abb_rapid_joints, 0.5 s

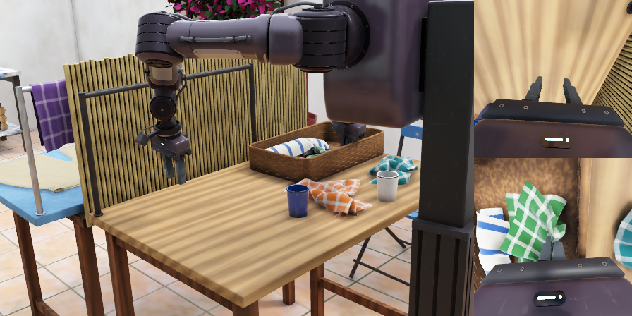R joints 90 81 -125 93 -45 -14 19, 424 -516 41, 20 -16 -97, -97 13 -22, 3. L joints 93 28 -115 77 -58 10 43, 576 133 116, 7 -15 -99, 99 -14 9, 42. Torso joints 793. Camera -448 1068 583, 62 -72 -29, -77 -64 -5
T_ROB_R: MoveAbsJ [89.8,80.9,-124.7,93.2,-45.2,-13.6,18.8], vmax, fine, tool0;
T_ROB_R: g_MoveTo 3.2;
T_ROB_L: MoveAbsJ [93.5,27.6,-115.1,76.7,-58.2,10.5,43.3], vmax, fine, tool0;
T_ROB_L: g_MoveTo 42.2;
Set_torso [792.9];

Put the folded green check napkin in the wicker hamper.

T_ROB_R: MoveAbsJ [89.4,79.5,-124.6,92.2,-47.3,-12.8,20.0], vmax, fine, tool0;
T_ROB_R: g_MoveTo 5.5;
T_ROB_L: MoveAbsJ [93.5,27.5,-115.2,76.6,-58.1,10.5,43.3], vmax, fine, tool0;
